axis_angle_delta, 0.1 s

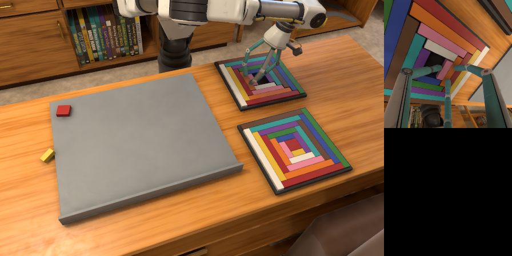R 427 155 32, -1 -34 -94, -3 -94 34, 37, tips 0 -25 200, 21 12 199, -22 12 200. Base. Camera 1136 -350 776, -58 24 -78, 33 94 4

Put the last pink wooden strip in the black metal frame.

position: 0.2 -1.5 2.4; rotation: 0.32 0.07 -0.95 1.6; gripper: 3.7; thumb: 0.0 0.0 0.0; index: 0.0 0.0 0.0; middle: 0.0 0.0 0.0
base: 0.0 0.0 0.0
